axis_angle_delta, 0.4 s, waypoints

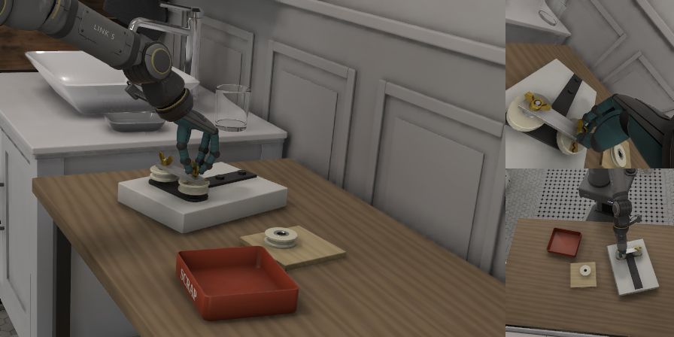R 516 284 946, 0 0 -100, 95 33 0, 8, tips 12 26 104, 22 46 106, 6 47 105. Base. Camera 318 -1103 1390, 20 93 -30, 98 -19 8

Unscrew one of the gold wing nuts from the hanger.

position: 3.9 0.2 0.7; gripper: 0.0; thumb: 0.1 0.9 -0.2; index: -0.2 -0.7 -0.2; middle: -0.1 -0.4 -0.2
base: 0.0 0.0 0.0
